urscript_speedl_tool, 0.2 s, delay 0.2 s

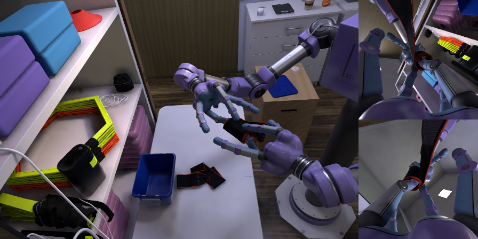R 91 572 566, 53 14 -83, 32 -95 4, 3, tips 0 -11 182, 115 0 177, 2 11 183, -115 0 177. L 128 577 507, -54 14 83, -18 94 -27, 2, tips 0 12 181, 115 0 177, 1 -10 184, -115 0 177. Camera 1140, -10 69 71, 99 15 0

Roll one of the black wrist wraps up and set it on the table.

speedl(in_tool([-0.039, -0.007, 0.002, 0.02, 0.01, 1.87]), a=5) # right
rq_move(255) # right
set_thumb([0.000, 0.000, 0.000]) # right
set_index([0.000, 0.000, 0.000]) # right
set_middle([0.000, 0.000, 0.000]) # right
set_ring([0.000, 0.000, 0.000]) # right
speedl(in_tool([-0.038, 0.003, 0.003, -0.02, -0.02, -1.85]), a=5) # left
rq_move(255) # left
set_thumb([0.000, 0.000, 0.000]) # left
set_index([0.000, 0.000, 0.000]) # left
set_middle([0.000, 0.000, 0.000]) # left
set_ring([0.000, 0.000, 0.000]) # left
